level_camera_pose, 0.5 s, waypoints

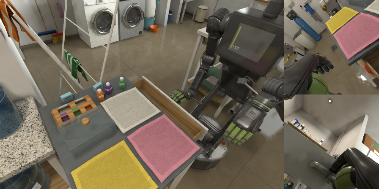R 252 734 685, -75 26 -61, -20 -97 -17, 2, tips 15 37 123, 17 53 124, 5 54 125, -13 56 121, -28 53 109. L 399 530 351, 0 100 -1, 78 0 63, 64, tips 15 -8 124, 21 -86 125, 4 -86 125, -12 -87 122, -27 -89 109. Base. Camera 1495, 4 70 72, 100 -6 0
R563683421425526439480403483002t500500500i500500500m500500500r500500500l500500500 L600633338500600499578500563064t500500500i500500500m500500500r500500500l500500500 B500500500

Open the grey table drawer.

R567683424425526439480403484000t504534482i503482492m500492495r501495498l501498499 L600632338500600499578500563063r500501500l500499500
